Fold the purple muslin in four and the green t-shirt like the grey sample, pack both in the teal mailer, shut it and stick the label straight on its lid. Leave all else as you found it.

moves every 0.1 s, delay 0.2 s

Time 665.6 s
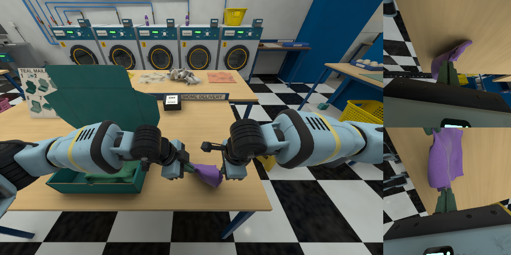C541 R533607311496598517501483599001e610548287 L502605312552584514502483599002e399562289 E500542

R500492508 L500492507e503491504
R500493507 L500493507
R500493507 L500494507
R500493507 L500494506
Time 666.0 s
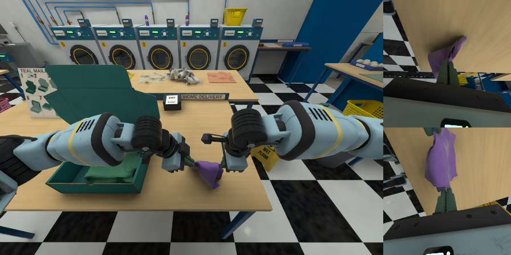C541 R533603314496598517501483599001e609546288 L503601315552585514501483599002e400560291 E500542

R500495506 L500495506
R500496505500500501500 L500496505
R500497503 L500497503
hold
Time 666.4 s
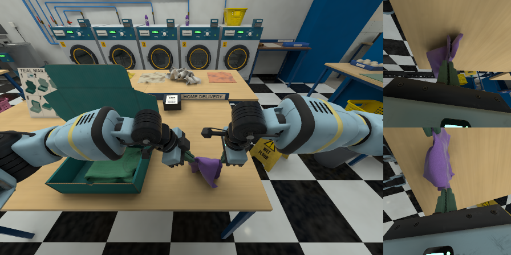C541 R533600317496598517501483599001e609545288 L503598318552585514501483599002e400558291 E500542

R500500500
hold
hold
hold
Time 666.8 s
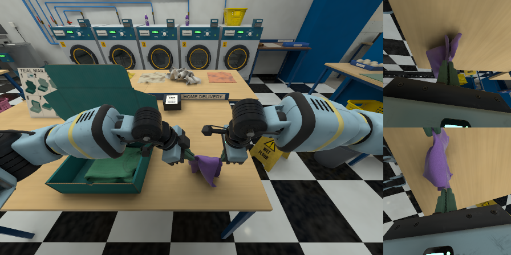C541 R533599318495598517501483599001e609545288 L503598319552585514501483599002e400558291 E500542

hold
hold
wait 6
R500494502501500500500 L500494502501500500500
R500488504 L500488504
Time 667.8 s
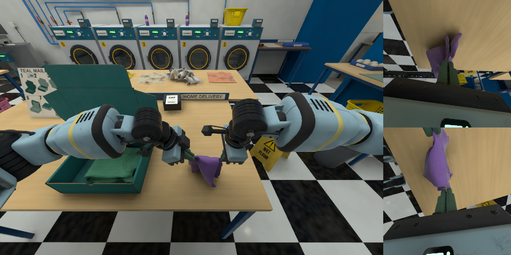C541 R533599318495598517501483599001e609545288 L503598319552585514501483599002e400558291 E500542

R501484505501500500500 L501484505501500500500
R501482506 L501483506501500500500
R501480507502501500500 L501480508
R501479508e498485500 L501478509501500500500
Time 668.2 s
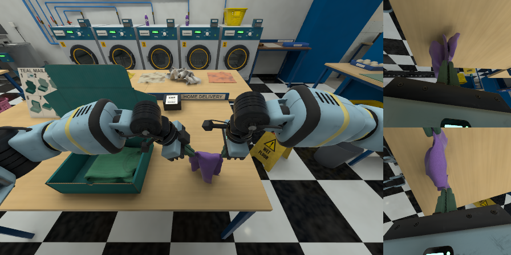C541 R533593320495598519501481598001e609542288 L503592321552584516501481598002e401555292 E500542

R501477511502500500500e498485500 L501476510502500500500
R502475512502500500500 L501476512503500500500
R502477514502500500500 L502477514503500500500
R502479516502500500500 L503478516502500500500
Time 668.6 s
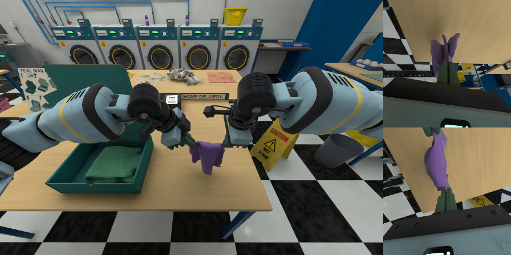C541 R534583324495598521501479598001e608536288 L503582325552584518501479598002e403550293 E500542

R502484518503500500500 L503484518503500500500
R503488520504500500500 L503489520503500500500
R503492521504500500500 L503492521504500500500
R503494522504500500500 L503494522504500500500
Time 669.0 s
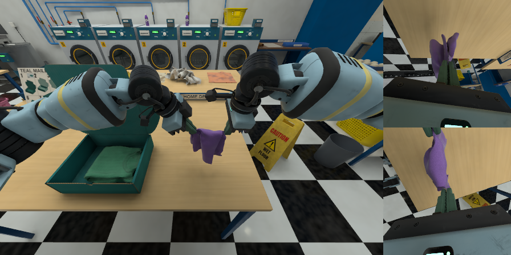C541 R535576332495597525501475597001e607533288 L505574333552583521501475597002e406546295 E500542

R503495523504500500500 L503495523504500500500
R503496522504500500500 L504496522504500500500e508495503
R503497521504500500500 L504497522504499500500
R503497521504500500500 L503497520504499500500
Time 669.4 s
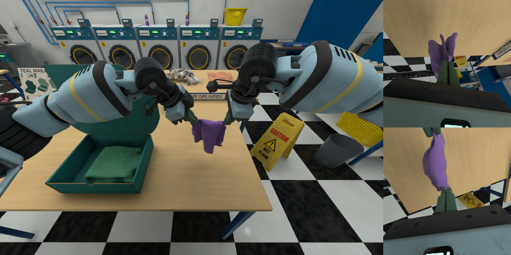C541 R536573341495595530501470595001e606533289 L506572343552582525501470595002e410544297 E500542

R503498519503500500500 L502498519503500500500
R502499517503500500500 L502498517503500500500
R502499515503500500500 L503499515503500500500
R503499513502500500500 L502499513
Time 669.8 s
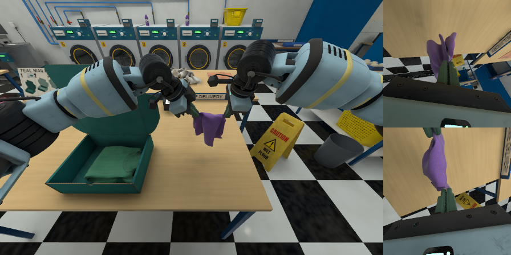C541 R537572349495594534501466594001e604533290 L507571350551581529501466594002e413544298 E500542

R502499512502500500500 L502500512502500500500
R501499511502500500500 L502500510
R501500507 L501500506
hold
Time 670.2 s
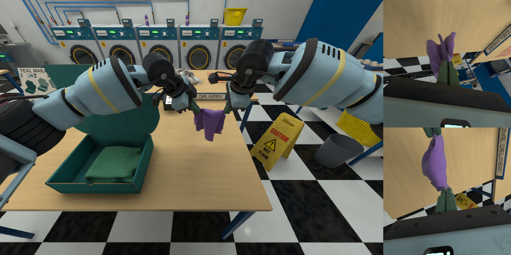C541 R538572354495593537501463593001e603534291 L508571356551580531501463593002e416544299 E500542

hold
hold
hold
hold
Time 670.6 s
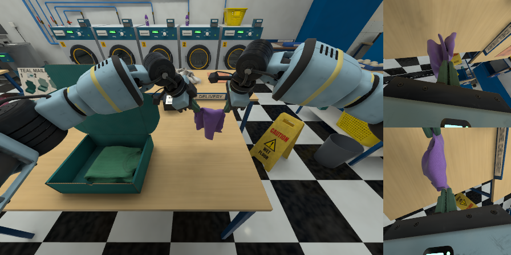C541 R539572356495593538501462593001e602534291 L508571357551580532501463593002e417544299 E500542

hold
hold
hold
hold
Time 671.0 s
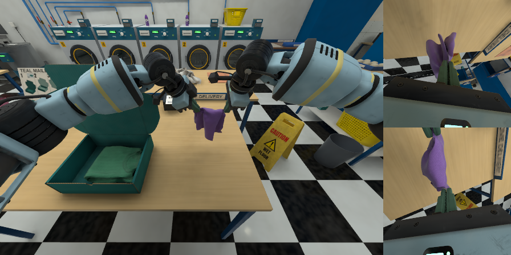C541 R539572356495593538501462593001e602534291 L508571357551580532501463593002e417544299 E500542

hold
hold
hold
hold
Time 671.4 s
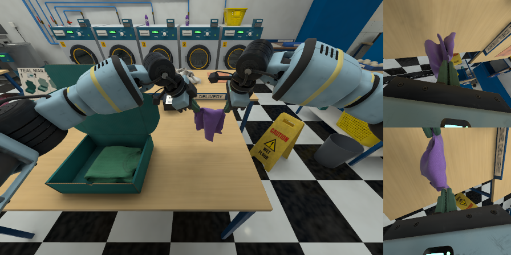C541 R539572356495593538501462593001e602534291 L508571357551580532501463593002e417544299 E500542

hold
hold
hold
hold
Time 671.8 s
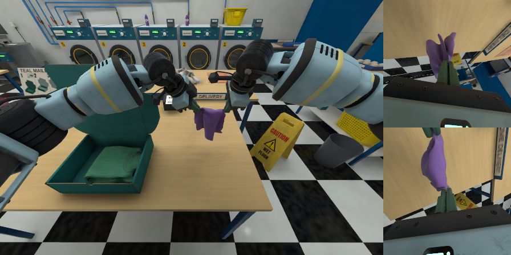C541 R539572356495593538501462593001e602534291 L508571357551580532501463593002e417544299 E500542

hold
hold
hold
hold
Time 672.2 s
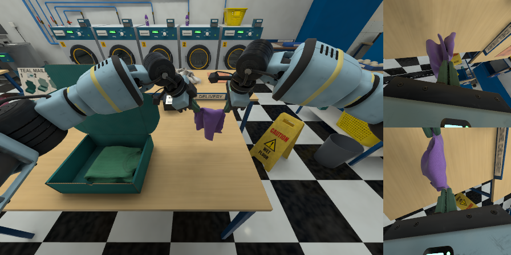C541 R539572356495593538501462593001e602534291 L508571357551580532501463593002e417544299 E500542

hold
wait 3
R500502499 L500503500501500500500
R500505498501500500500 L500506499
R500507498 L500507498501500499500
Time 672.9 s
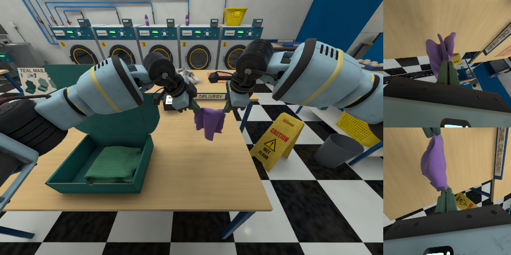C541 R539572355495593538501462593001e602534291 L508571357551580532501462593002e417544299 E500542

R500508497 L499507498
R499508497501500500500 L499508497501500500500
R499508496 L500508496
R500508495501500500500e504501498 L500508495501500500500
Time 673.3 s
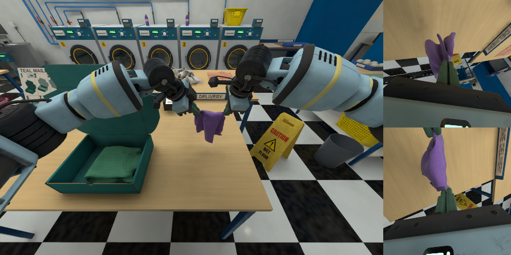C541 R539575354495592539501461592001e603535290 L508574356552579533501461592002e416546298 E500542

R501508495e505499497 L500508495502500500500
R500509494501500500500e506503497 L500509494
R500510492502500501500e506504497 L500510492501500500500
R500511490e506504497 L500511490501500500500
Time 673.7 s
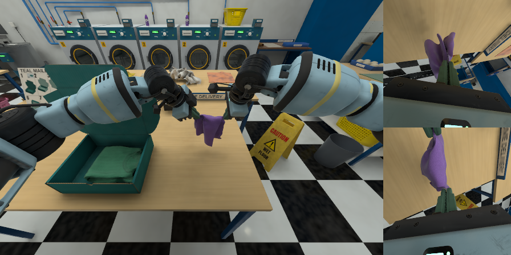C541 R539579352495592540501460592001e605536290 L508577354552578535501459591002e414548298 E500542

R500509488501500500500e506505497 L500509488
R500511484 L500511484501500500500
R500511482501500500500 L500511483
R501512481502500500500 L500512481502500500500
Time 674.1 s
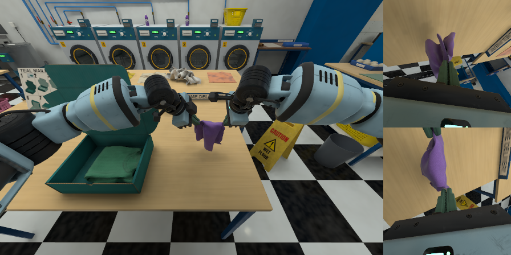C541 R538584347495591542501458591001e609538288 L508582348552578536501458591002e411550297 E500542

R500513480 L500513480
R500514480501500500500 L500514480501500500500
R500516481501500500500 L500516481501500500500
R500518481501500500500 L500518480502500500500
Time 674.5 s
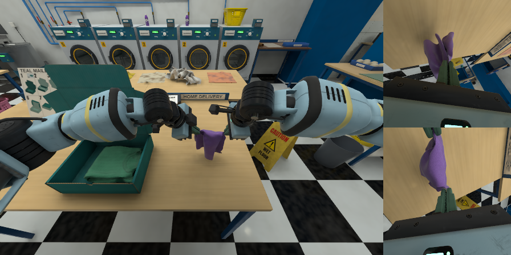C541 R538589339495590544501456590001e611541286 L508587341552577538501456590002e408553295 E500542

R500519480501500500500 L500518480
R500519480501500500500 L500519481501500500500e495509496
R500520481501500500500 L500520481501500500500e495509496
R501521481502500500500 L500520480501500500500
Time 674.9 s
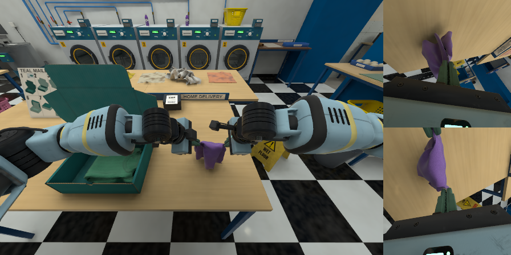C541 R538596331495589546501454589001e614545284 L508595332552576539500454589002e405558294 E500542

R501520481 L500520480502500500500
R500519481501500500500 L500520481
R500520481501500500500e501509498 L500520481501500500500
R500520482 L500519482501500500500
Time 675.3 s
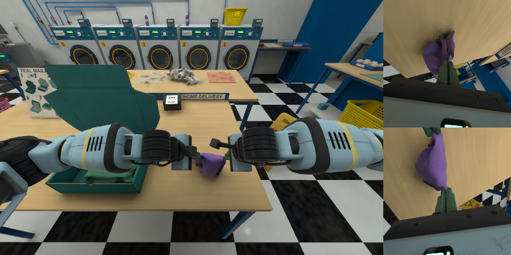C541 R538606321495588548501452588001e616551282 L508605323552575541500452588002e403565291 E500542

R500518482501500500500 L500518483501500500500
R500516484 L500516484501500500500
R500515486501500500500 L500514486501500500500
R500513487 L500513487501500500500
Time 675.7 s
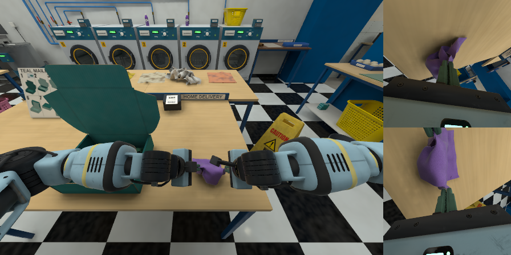C541 R538613314495587549501451587001e617554282 L508612316552574542500451587002e403570289 E500542

R500511488 L500512488
R500510490500499501500 L500510489
R500510490 L500509490
R500508491500500501500 L500507492
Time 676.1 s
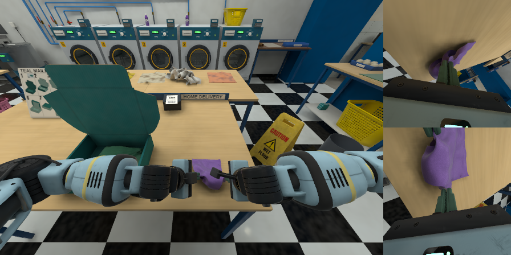C541 R538619309495587550501450587001e617559281 L508617310552574543500450586002e403575287 E500542

R500507492 L500507492
R500506493500499501500 L500507493
R500505494 L500506494e500502499
R501506494 L500505494
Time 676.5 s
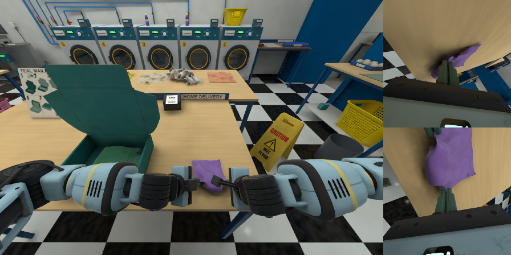C541 R538622305493587550501450587001e617562280 L508621307552574543500450586002e403578286 E500542

R500505495 L500504495
R500503497 L500503496
hold
hold
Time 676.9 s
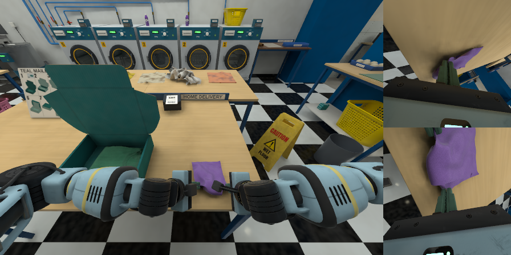C541 R538624303492587550501450587001e618564279 L508623304552574543500450586002e403579285 E500542

hold
L500500500500500500516
R500500500501500501500
hold
R500500500500500500500
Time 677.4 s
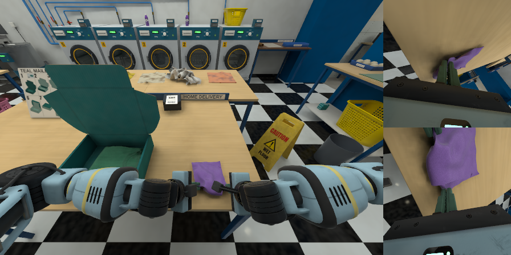C541 R538624303492586550501450587001e618564279 L508623304552574543500450586011e403580285 E500542

hold
hold
hold
hold
hold
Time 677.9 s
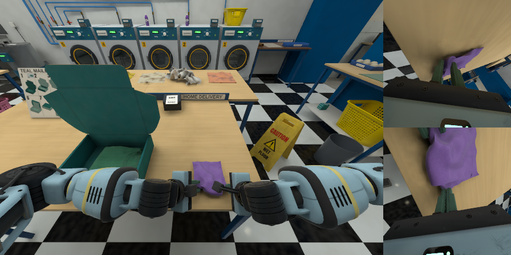C541 R538624303492586550501450587001e618564278 L508623304552574543500450586018e403580285 E500542

L500500499
R500500499501499501500 L499500497
R500500499501499502500 L499499496
R501500500501499502500 L499499496
R501500500501499502500 L499498498499501500500
R501500500502498502500e505497496 L498496499497500501500
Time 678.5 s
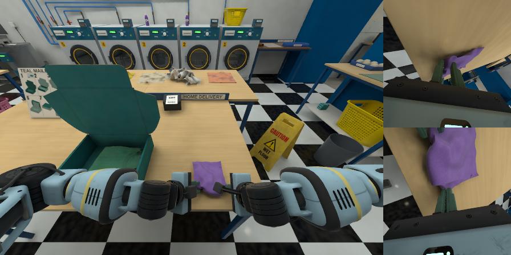C541 R538624303489585551501449586001e619564277 L508623303552574543500450586018e403580285 E500542

R500500500502498503500 L498491499496499501500
R500499500502498503500 L498488499494499502500
R500500499502498503500 L498487500493499503500
R500500500502498503500 L499488502491499505500
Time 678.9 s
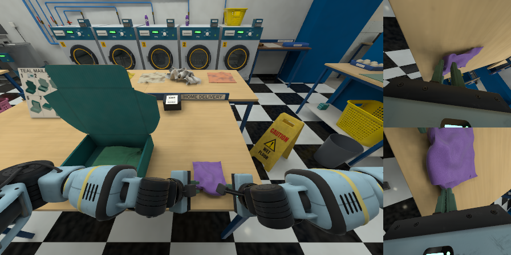C541 R538624303485584553501447585001e621563276 L507620302551577539501454589018e402578286 E500542

R500500500502498504500 L502492509488498508500
R500499500503497504500 L505494519487497510500
R501499500503497504500 L509496526486497511500
R500499500502497504500 L512496528485497511500e534480518
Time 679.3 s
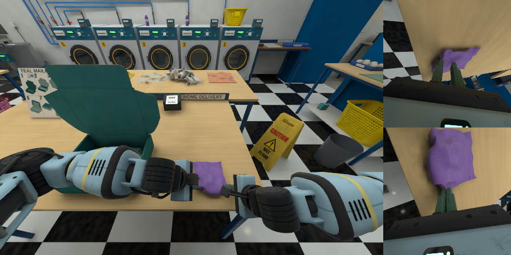C541 R538624303478581555500444583001e625564271 L507616306540588526502470595018e409569292 E500542

R499500500502498503500 L514497523485497511500
R500500500501499502500 L516499515487498511500
R500500500 L522503508492499512500
L528506503496499512500
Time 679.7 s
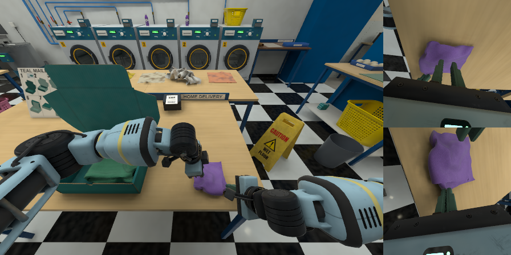C541 R538624303473578557500441581001e627564269 L512614315526596510501490599018e420563297 E500542

L530509501497499512500
L526511501497500511500
L518511501498500509500
L508510500499499507500
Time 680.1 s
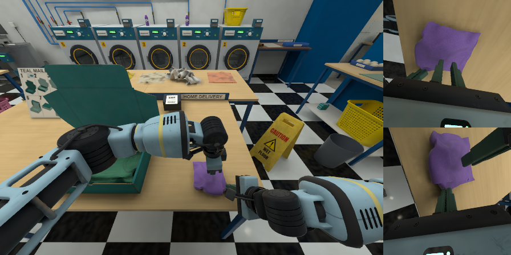C541 R538624303473578556501442581001e628564268 L524617317509600502501498600018e442561300 E500542

L502511500
L501511500
L500511500
L500510500
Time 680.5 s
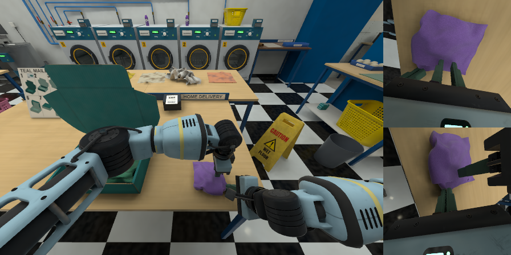C541 R538624303473578556501442581001e628564268 L528622317500600500501500600018e453561299 E500542

L500507500
hold
hold
hold
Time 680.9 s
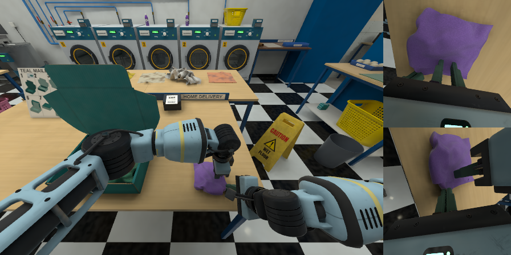C541 R538624303473578556501442581001e628564268 L528626317500600500501500600018e454563298 E500542

hold
L500501500
hold
L500502500
hold
L500502500
hold
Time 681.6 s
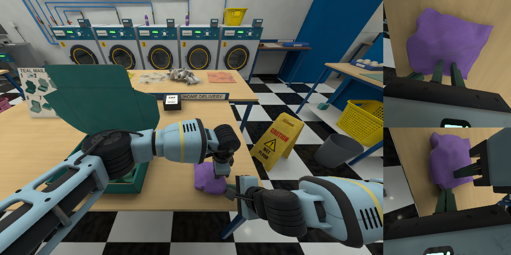C541 R538624303473578556501442581001e628564268 L528626317501600500501500600018e454563298 E500542

L500502500
L500501501
L500501503
L500501505
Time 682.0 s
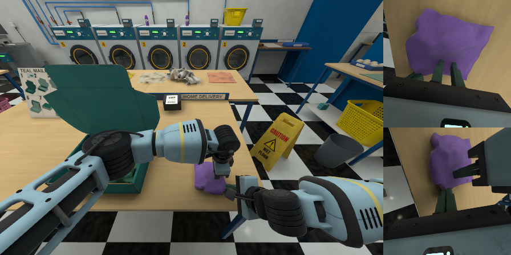C541 R538624303473578556501442581001e628564268 L528626317501600500501500600018e454564298 E500542

L500501506
L500501506
L500501507
L499501508
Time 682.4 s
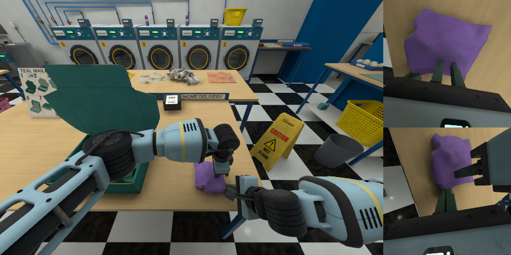C541 R538624303473578556501441581001e628564268 L528626319501600500501500600018e454564298 E500542

L499501508
L500501507
L500501507
L500501507
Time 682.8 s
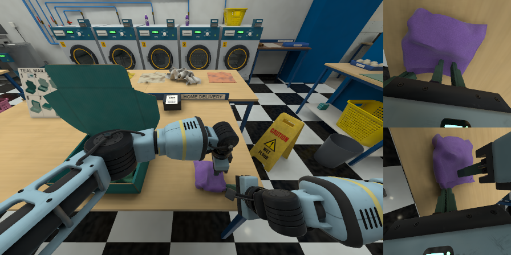C541 R538624303473578556501442581001e628564268 L528626321501600500501500600018e455563298 E500542

L499501505
L499501503
L499501503500500500497
L500501502500500500509
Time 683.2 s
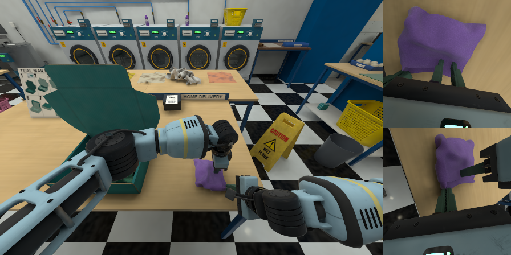C541 R538624303473578556501442581001e628564268 L528627324501600500501500600018e456563298 E500542

hold
hold
hold
hold
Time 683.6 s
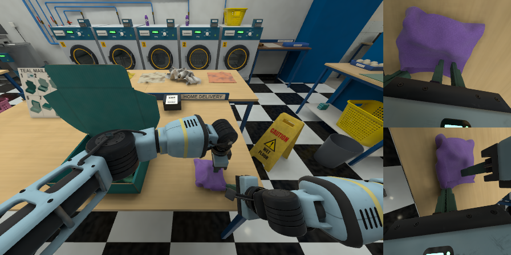C541 R538624303473578556501442581001e628564268 L528627324501600500501500600017e456563298 E500542

R500500500500500500510 L500499500
R500500500500500500519 L500495500
R500500499 L500491500
R500501497 L500489499
R502501494 L499488499
R503501492 L499487499
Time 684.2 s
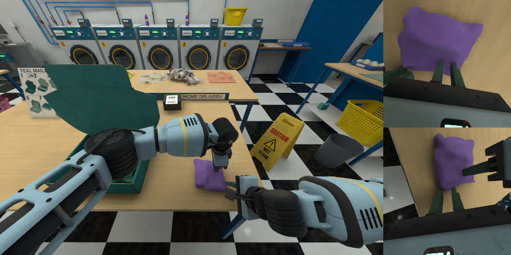C541 R538624303473578556501441581020e628564268 L528624324501600500501500600017e456562298 E500542

L498486499
R501500498 L497487498
R500500500 L498492499
hold
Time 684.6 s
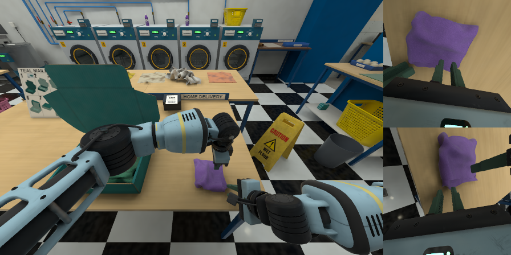C541 R539624300473578556501441581020e628565267 L527618324501600500501500600017e454559299 E500542

hold
hold
R501499500499500500500 L497499498500503500500
R502498500497500500500 L494497497501506500503
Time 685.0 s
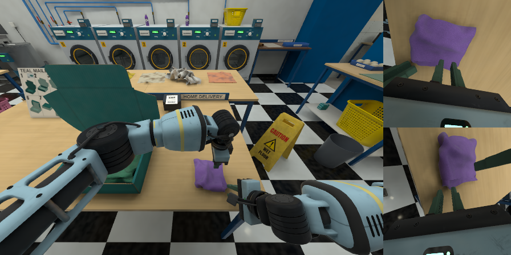C541 R539624300473578556501442581020e628565267 L527617324501600500501500600017e454558299 E500542

R503497500496500499500 L492496497501507500500
R504497500496500499500 L491496496501507500500
R504497501496499499500 L491497495500507500500
R504497502495499499500 L491496495500508500500
